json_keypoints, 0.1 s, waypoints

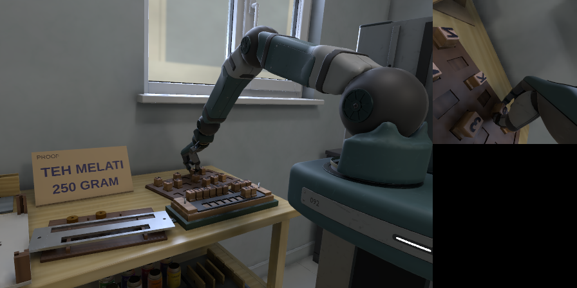R -37 -713 34, -28 -7 -96, 24 -97 0, 9, tips 15 29 124, 16 62 125, 6 43 73. Base. Camera 508 214 365, -56 -80 -20, -82 56 5
{"arm": {"points": [-2.3, -704.8, 148.8, -39.9, -699.1, 34.1, -33.1, -727.3, 34.1], "thumb": [15.4, 28.5, 124.2], "index": [15.9, 61.8, 125.2], "middle": [5.8, 43.2, 73.3]}, "base": [0.0, 0.0, 0.000]}

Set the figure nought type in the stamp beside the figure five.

{"arm": {"points": [-2.7, -702.9, 192.9, -39.0, -701.6, 78.1, -34.2, -721.0, 78.2], "thumb": [16.0, 38.9, 121.4], "index": [17.2, 51.4, 122.2], "middle": [6.6, 43.4, 67.3]}, "base": [0.1, 0.0, 0.000]}
